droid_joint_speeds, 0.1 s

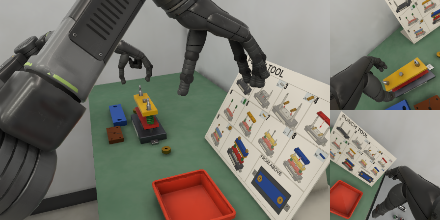R joints 130 31 -74 57 -101 98 -155, 614 -249 327, 0 0 -100, 100 0 0, 96, tips 15 -12 123, 21 106 124, 4 106 125, -13 107 122, -28 104 102. L joints 133 55 -99 93 88 -79 37, 564 300 186, -1 2 -100, -100 1 1, 68, tips 15 -5 125, 24 -88 126, 7 -88 126, -10 -41 63, -22 -40 58. Torso joints 183. Base. Camera 420 -660 483, 22 89 -40, 96 -27 -7

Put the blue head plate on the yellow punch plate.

[0.00, 0.00, 0.00, 0.00, 0.00, 0.00, -0.01, 0.00, 0.000, 0.000, 0.000, 0.000, 0.000, 0.000, 0.000, 0.000, 0.000, 0.000, 0.000, 0.000, 0.000, 0.000, 0.000, 0.01, 0.64, 0.10, 0.28, 0.00, -0.05, -0.33, 0.30, 0.000, 0.000, 0.000, 0.000, 0.000, 0.000, 0.000, 0.000, 0.000, 0.000, -0.001, 0.010, 0.000, 0.000, 0.000, 0.000, 0.000, 0.000, 0.00]
